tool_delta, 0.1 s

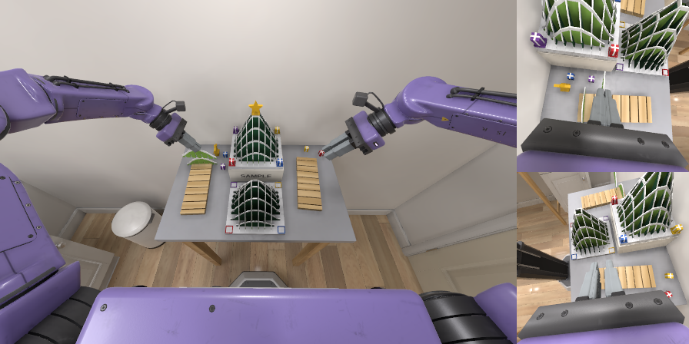R 203 370 334, -64 77 0, 0 0 100, 13. L -226 457 436, 56 83 -5, -8 0 -100, 1. Base. Head 0 54. Camera 1502, 0 81 58, 100 0 0

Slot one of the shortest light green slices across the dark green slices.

R500500500 L551518494488500517499 B500500500 E501499
